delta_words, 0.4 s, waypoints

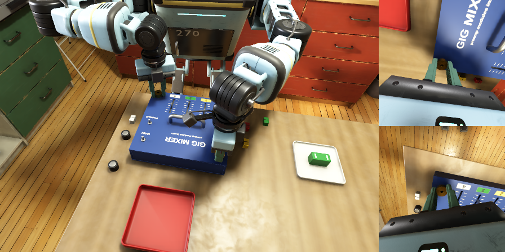R -92 512 583, 1 100 1, 97 -1 25, 23. L 91 511 347, 0 100 1, 20 -1 98, 23. Base. Camera 1420, 2 76 65, 100 -2 0

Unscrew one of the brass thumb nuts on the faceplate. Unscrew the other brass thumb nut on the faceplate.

R right 1 down 1 near 1 tipnear 1 ccw 45 tipright 1 close 23 L down 1 ccw 45 tipright 1 close 23 B500500500
